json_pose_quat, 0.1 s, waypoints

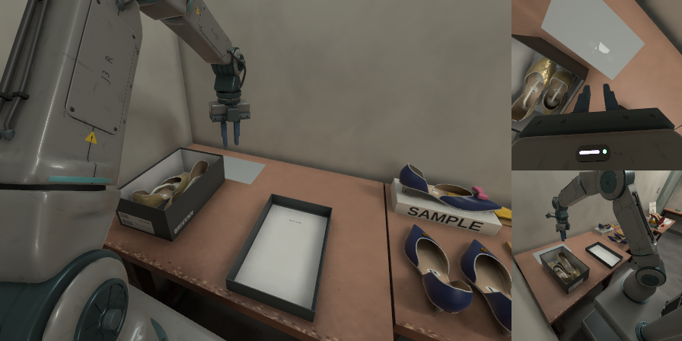R 608 137 147, -1 0 -100, 70 -71 -1, 24. Base. Camera 43 -219 449, 77 37 -52, 44 -90 1
{"arm": {"position": [0.608, 0.137, 0.147], "rotation": [0.004, -0.925, -0.379, 0.005], "gripper": 0.024}, "base": [0.000, 0.000, 0.000]}

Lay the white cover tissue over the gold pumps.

{"arm": {"position": [0.646, 0.118, 0.145], "rotation": [0.001, -0.982, -0.191, 0.004]}}
